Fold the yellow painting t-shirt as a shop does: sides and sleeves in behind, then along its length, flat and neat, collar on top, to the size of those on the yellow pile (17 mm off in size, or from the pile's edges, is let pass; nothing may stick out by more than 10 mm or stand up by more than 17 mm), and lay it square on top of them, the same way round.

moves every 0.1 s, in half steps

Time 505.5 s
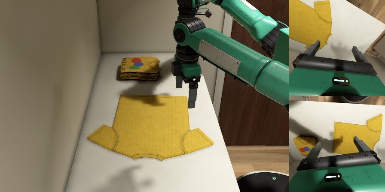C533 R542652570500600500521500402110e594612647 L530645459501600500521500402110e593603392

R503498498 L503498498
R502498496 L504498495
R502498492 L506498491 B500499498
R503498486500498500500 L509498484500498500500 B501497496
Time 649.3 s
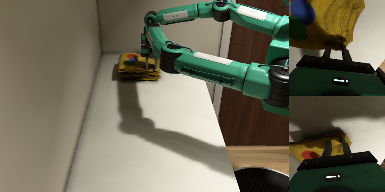C533 R507705658499600493600501501034e599631642 L508705621498600509600502501034e527641524

hold
R503498498
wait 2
L501500497
hold
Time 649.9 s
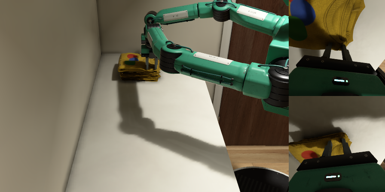C533 R508705658499600493600501501034e599631642 L508705621498600509600502501034e527641524

R503500498 L502500499
L502500499
hold
R502500496 L501500497
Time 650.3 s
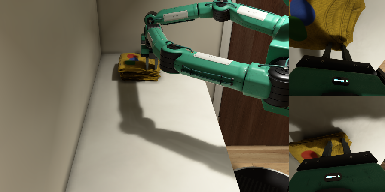C533 R508705658499600493600501501034e599631642 L508705621498600509600502501034e527642524

L501502497
hold
R502500499 L503500498
L503500498
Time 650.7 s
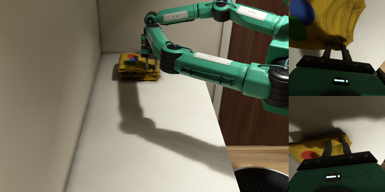C533 R508706658499600493600501501034e599631642 L508706621498600509600502501034e527642524

hold
R502500496 L501500497
L501500497
hold
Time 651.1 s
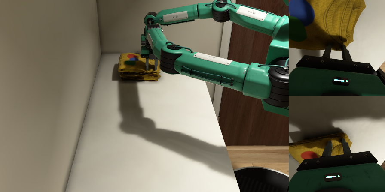C533 R507706658499600493600501501034e599632642 L508706621498600509600502501034e527642524

hold
hold
hold
hold
hold
R503498498
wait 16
R502500496500500500497 L501500497500500500497
R502502496
R502502496498500501497 L501500497500500500497
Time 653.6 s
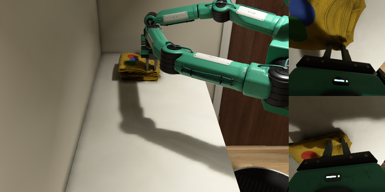C533 R508707658499600493600501501031e599632642 L508707621498600509600502501031e527642524

R502500499 L499500498
R502498499500500500497 L499500498500500500497
R501498497
R501498497500500500497 L501498497500500500497
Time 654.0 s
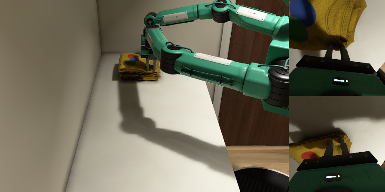C533 R507707658498600493600502501025e598633642 L508707621498600509600502501025e528642524

R501498497
R501498497501500502497 L499498498500500500497
hold
R501496497500500500497 L501498497500500500497
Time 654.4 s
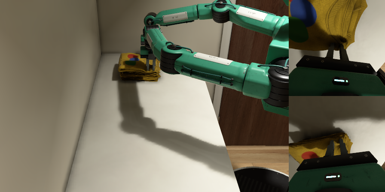C533 R507707658498600493600502501019e598633642 L507707621498600509600502501019e528642525

L499498496
R501498497 L498498497
R501498497
hold
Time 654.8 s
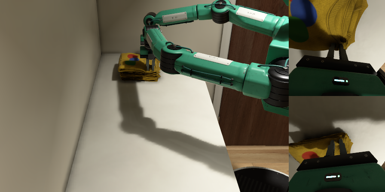C533 R506707658498600492600502501016e598633641 L507707621498600509600502501016e528642525

hold
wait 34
R502498496502502499497 L501498497500500500497
R501498497
R501498497503500501497 L501498497500500500497
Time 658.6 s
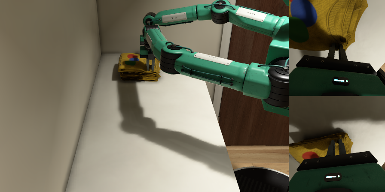C533 R506707658499600493600501500010e597633640 L507707621498600509600502501010e528642525

hold
R502496499500500500497 L501498497500500500497
hold
R502498496500500500497 L501498497501500502497
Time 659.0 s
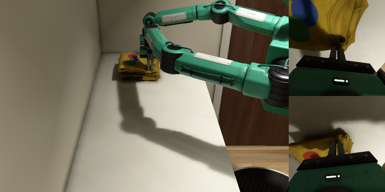C533 R506707658498600493600502501004e597633640 L506707621498600509600502501003e528642525

L501498497
hold
R502498499
hold
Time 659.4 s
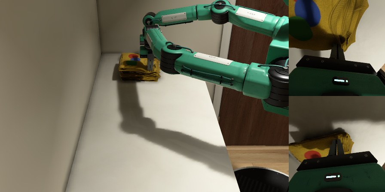C533 R506707658498600493600502501004e597633640 L506707621498600509600502501003e528642524

R502500496500500500507 L501500497500500500507
hold
R503498498
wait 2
R503494498501500504500 L503494498499500503500
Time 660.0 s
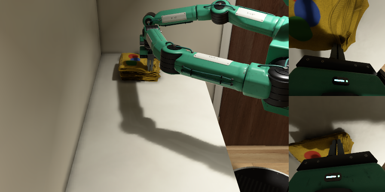C533 R506707658498600493600502501005e597634640 L506707621498600509600502501003e528642524

R505490497499500510500 L503490498500500507500
R506484498500500514500 L503486498501500512500
R506484498499500517500 L505484497501500516500
R505482497499500520500 L502482496499500520500
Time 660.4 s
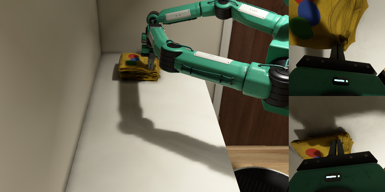C533 R506705658489599493599511501005e603629647 L507705621489599509599511501003e527640523

R504482495500500522500 L503482498500500522500
R505480497501500523500 L506482498500500522500
R506482498499500524506 L505482497499498524506
R508482497498500523500 L506484498499498524500
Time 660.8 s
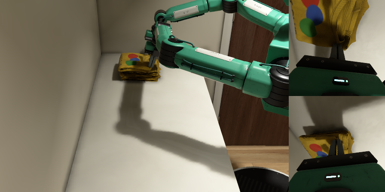C533 R507701658472596493596528501004e613623655 L507701620473596509596527501003e527634523

R508486497500500522500 L509486499500500522500
R508488497500500522500 L508488497499500520500
R508490497499500520500 L508490497501500519500
R509492496499500517500 L508492497499500517500
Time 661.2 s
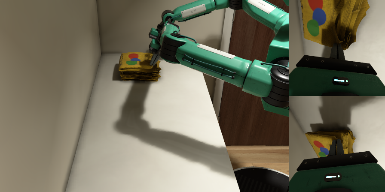C533 R508699658457590493590543501004e622621661 L509699621458590509591542501003e528630524

R509494496500500514500 L508496497500500514500
R508496497499500510500 L508498497499500510500
R505498497 L505498497500500507500
R502498496501500502500
